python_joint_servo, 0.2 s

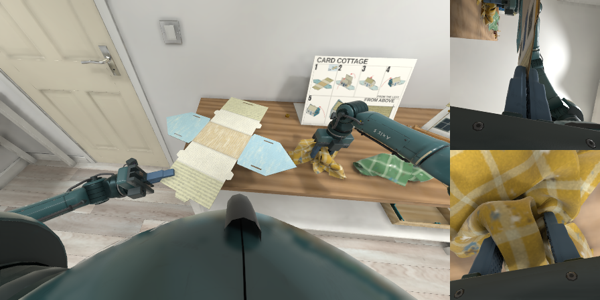R joints 62 47 -71 71 -107 83 23, 536 -345 24, 0 0 -100, -1 -100 0, 43. L joints -4 69 -35 109 -2 51 -50, 339 182 130, 27 -96 11, -15 7 99, 1. Torso joints 420. Base. Head 4 49. Camera 106 6 524, 65 5 -76, 8 -100 0
right.servo_j([1.090, 0.813, -1.235, 1.241, -1.865, 1.443, 0.397])
right.gripper.move(0.043)
left.servo_j([-0.078, 1.206, -0.614, 1.905, -0.034, 0.891, -0.865])
left.gripper.move(0.001)
torso.move(0.420)
base.move(0.000, 0.000, 0.000)
head.move(0.078, 0.864)

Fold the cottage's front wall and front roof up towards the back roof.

right.servo_j([1.090, 0.828, -1.231, 1.228, -1.859, 1.441, 0.370])
right.gripper.move(0.033)
left.servo_j([-0.079, 1.205, -0.613, 1.905, -0.034, 0.892, -0.866])
left.gripper.move(0.000)
